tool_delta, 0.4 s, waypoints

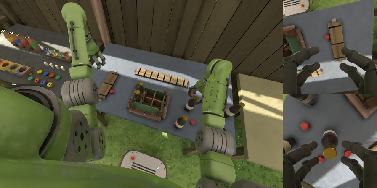R 336 642 365, 0 100 0, -45 0 89, 46, tips 19 -31 146, 18 31 147, -18 31 147, -18 -31 147. L -256 494 501, 1 100 0, -86 1 52, 42, tips 19 29 147, 18 -29 147, -18 -29 147, -18 29 146. Base. Camera 806, 0 85 52, 100 0 0

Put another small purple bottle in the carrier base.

R500501553500500500497t500502500i500497500m500497500r500503500 L499500500500500500501t500500500i500500500m500499500r500500500 B500500500
